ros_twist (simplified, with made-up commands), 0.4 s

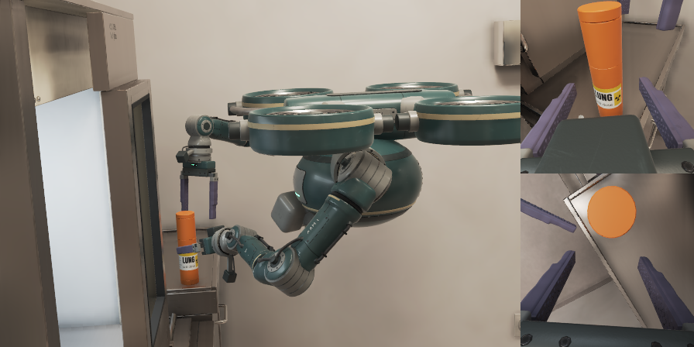R 379 -252 173, 7 10 -99, 82 -58 0, 80. L 385 -163 106, 50 -82 -27, -85 -52 0, 80. Camera 283 1620 605, -4 -98 -18, -100 5 -5

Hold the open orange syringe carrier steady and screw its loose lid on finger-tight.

right_twist: {linear: {x: -0.022, y: -0.029, z: 0.015}, angular: {x: 0.00, y: 0.00, z: 0.00}}
right_gripper: {position: 0.080}
left_twist: {linear: {x: -0.018, y: 0.031, z: 0.010}, angular: {x: 0.00, y: 0.00, z: 0.00}}
left_gripper: {position: 0.080}
